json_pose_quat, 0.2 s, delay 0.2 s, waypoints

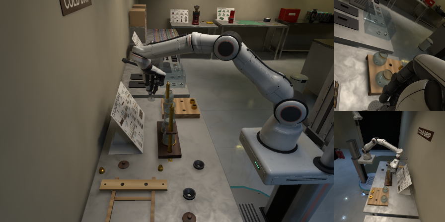R 627 -431 276, 1 -1 -100, -55 -84 0, 1, tips 21 54 176, 33 76 178, 9 77 178, -14 61 80, -31 60 73. Base. Camera 618 702 840, -7 -85 -53, -100 6 3
{"arm": {"position": [0.627, -0.431, 0.276], "rotation": [0.001, 0.959, -0.285, 0.007], "gripper": 0.001, "thumb": [0.021, 0.054, 0.176], "index": [0.033, 0.076, 0.178], "middle": [0.009, 0.077, 0.178], "ring": [-0.014, 0.061, 0.080], "little": [-0.031, 0.060, 0.073]}, "base": [0.000, 0.000, 0.000]}

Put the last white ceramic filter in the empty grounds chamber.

{"arm": {"position": [0.588, -0.383, 0.324], "rotation": [-0.001, 0.931, -0.365, 0.003], "gripper": 0.000, "thumb": [0.021, 0.063, 0.173], "index": [0.032, 0.072, 0.176], "middle": [0.009, 0.072, 0.175], "ring": [-0.014, 0.062, 0.079], "little": [-0.030, 0.059, 0.073]}, "base": [0.000, 0.001, 0.000]}
